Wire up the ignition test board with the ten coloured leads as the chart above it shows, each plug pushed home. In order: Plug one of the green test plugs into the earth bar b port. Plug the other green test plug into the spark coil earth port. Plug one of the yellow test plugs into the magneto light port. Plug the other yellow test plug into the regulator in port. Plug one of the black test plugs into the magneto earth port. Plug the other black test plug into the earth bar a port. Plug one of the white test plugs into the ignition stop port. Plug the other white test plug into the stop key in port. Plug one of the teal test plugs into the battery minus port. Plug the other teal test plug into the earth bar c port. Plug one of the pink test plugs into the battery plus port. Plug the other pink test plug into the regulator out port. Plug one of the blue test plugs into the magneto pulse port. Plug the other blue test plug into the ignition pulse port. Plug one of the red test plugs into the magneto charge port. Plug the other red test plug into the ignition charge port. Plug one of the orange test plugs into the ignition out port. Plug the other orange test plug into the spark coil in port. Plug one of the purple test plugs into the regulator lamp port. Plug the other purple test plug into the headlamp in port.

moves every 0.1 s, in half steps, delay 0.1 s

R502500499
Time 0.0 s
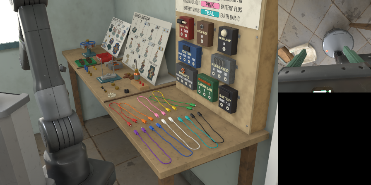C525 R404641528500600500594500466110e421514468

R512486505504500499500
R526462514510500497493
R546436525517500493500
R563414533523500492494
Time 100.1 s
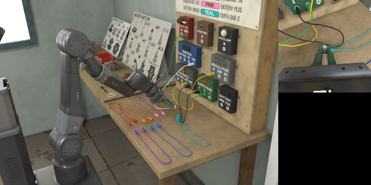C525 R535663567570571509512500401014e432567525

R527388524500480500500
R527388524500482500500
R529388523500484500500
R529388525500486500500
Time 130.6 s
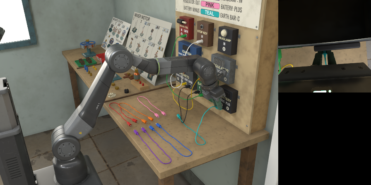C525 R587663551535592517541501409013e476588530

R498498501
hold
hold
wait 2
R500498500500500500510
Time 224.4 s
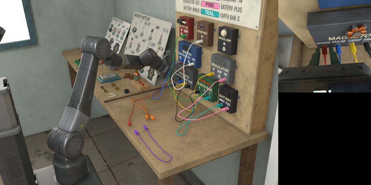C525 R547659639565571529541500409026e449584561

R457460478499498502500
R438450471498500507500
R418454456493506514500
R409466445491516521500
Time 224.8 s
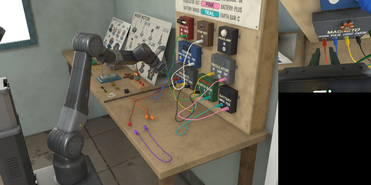C525 R536651634562573528541500409026e442579555

R421492444494532516500
R441516443496546509500
R457528447499554504500
R464530450500556500500
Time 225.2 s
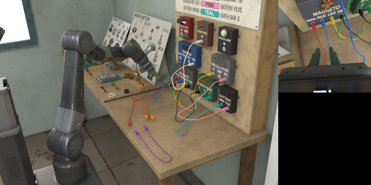C525 R520650622559580509516500401026e433573548

R466532451499556498500
R467530453499556498500
R467530453499556496500
R466530451497554497500
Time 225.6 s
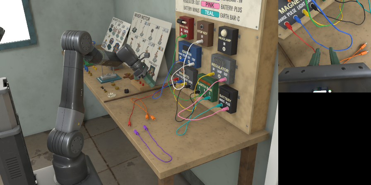C525 R513657612559579484473500404026e432574551

R463530448497554497500
R458530445499554496500
R456528441497554497500
R450526437495556497500
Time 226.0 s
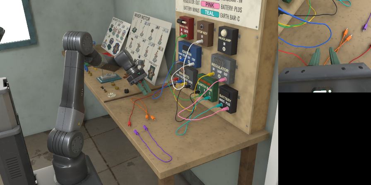C525 R504664600550577460437501423026e432576555

R441524427495556497500
R432522417495554495500
R427518404493554496500
R429518397493552498500
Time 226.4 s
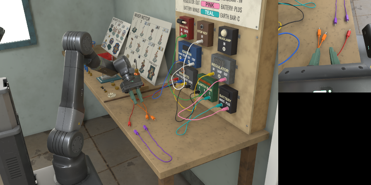C525 R491670584531573439411501455026e431576555

R445518403496546499500
R463518417496540501500
R481516435498532501500
R492512455500522500500
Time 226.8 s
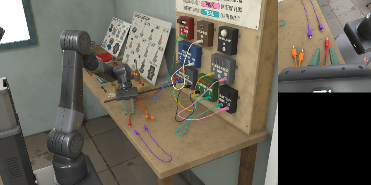C525 R480674564510571430401500487026e431574550

R496506476500512500500
hold
hold
hold
hold
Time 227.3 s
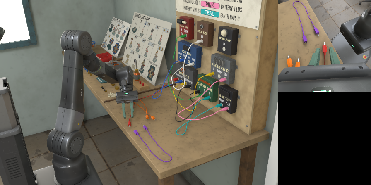C525 R479675560504571429400500494026e432573548

hold
R502500499
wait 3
R501514487
R500528477500502500500
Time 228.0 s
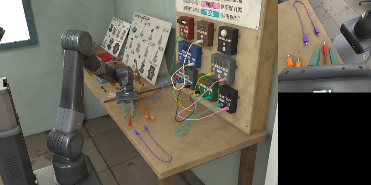C525 R480675560504571429400500494026e432573548

R501530479501504502500
R500524485
hold
R499502498
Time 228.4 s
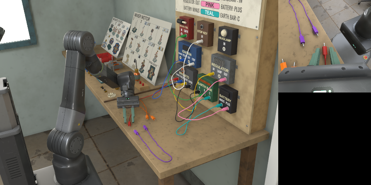C525 R480681556502570429400499496026e434575550

hold
R499500498500500500474
hold
hold
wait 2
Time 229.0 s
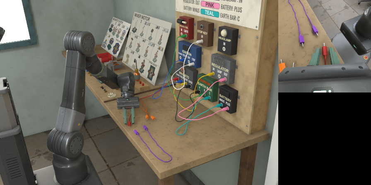C525 R480681556502570429400499496026e435575550

hold
hold
hold
R503472505502488499500
R511444511502474499500
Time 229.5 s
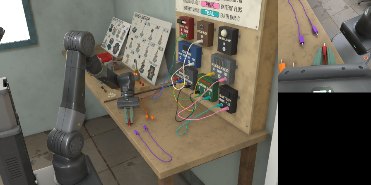C525 R480681556503570429400499495013e435575550

R522418527499460498500
R533404547499450498500
R543400561500446500500
R548404572500446500500
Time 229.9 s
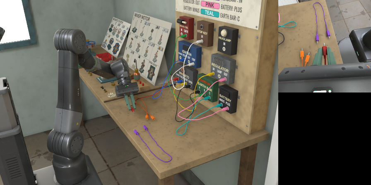C525 R486662564526571435407500463013e427570542

R552410579499446498500
R554414585499446498500
R555422589500446500500
R553430589500446500500
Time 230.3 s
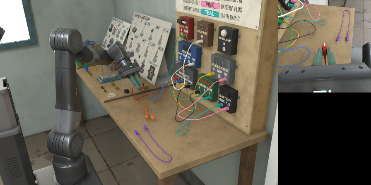C525 R497643582550571450429500429013e424569538

R553442591499444498500
R553452591499444498500
R551462592500444500500
R551472592502444499500
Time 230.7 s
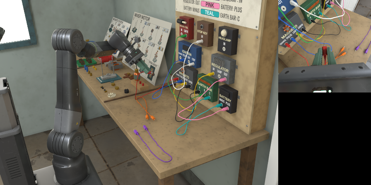C525 R509631603566571474464499407013e425570541

R553480591502444499500
R554486587502446499500
R562492577502446499500
R573494563502446499500
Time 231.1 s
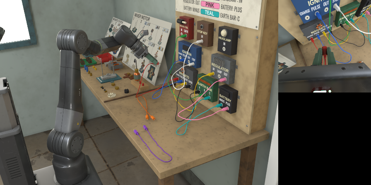C525 R520627623571571503504499400013e429572545

R577494542502452499500
R575496519502460499500
R562498500502472501500
R547498492502482499500
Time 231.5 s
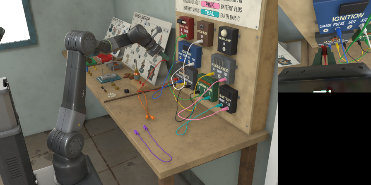C525 R537626631566571526537500407013e436574548

R525498491
R505500495500498500500
hold
hold
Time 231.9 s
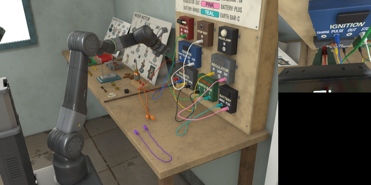C525 R541626630564570530542500409013e439575547

hold
R499498498
hold
hold
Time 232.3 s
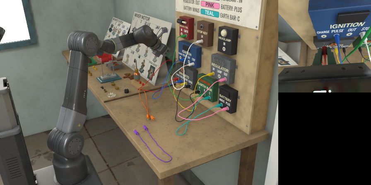C525 R542626630564571530542500409013e439575547

hold
hold
hold
hold
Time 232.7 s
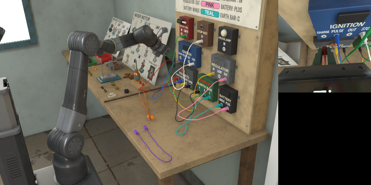C525 R542626630564571530542500409013e439575548

hold
R502498499
R506498500
R509498502
R509496502500502500500
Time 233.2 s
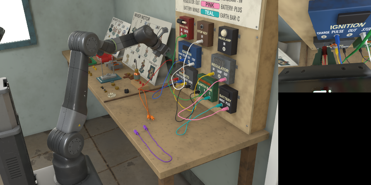C525 R542626630564571530542500409013e440575548

R509496502
R509498502
R509498502
R509498502
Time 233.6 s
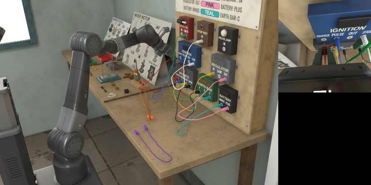C525 R545626631564571529541500409013e441576550

R509498502
R509496502500500500500
R507496502
R507498504
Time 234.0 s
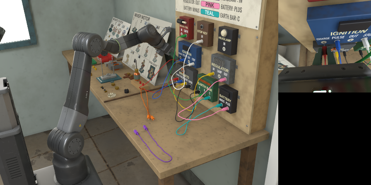C525 R547626632564571529541500409013e443577551

R509498504
R511500503
R513500503
R511500503
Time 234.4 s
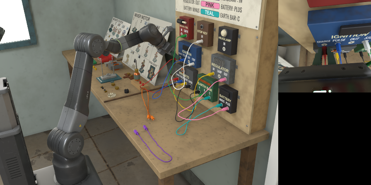C525 R549626633564571529541500409013e444579553

R516500504501500498500
R518500506
R519500508
R518500506
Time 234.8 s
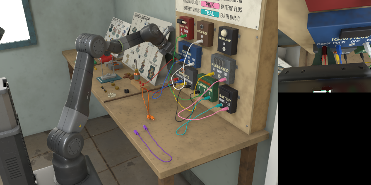C525 R550626634564571529541500409014e446580554

R523500508
R525500510
hold
hold
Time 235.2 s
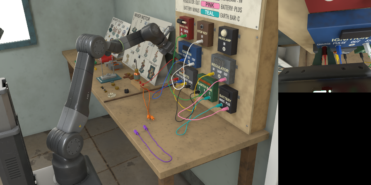C525 R550626634563572528541499409014e447580555

R514500505
R504500499503500495500
R499498498
R499498496502500499513
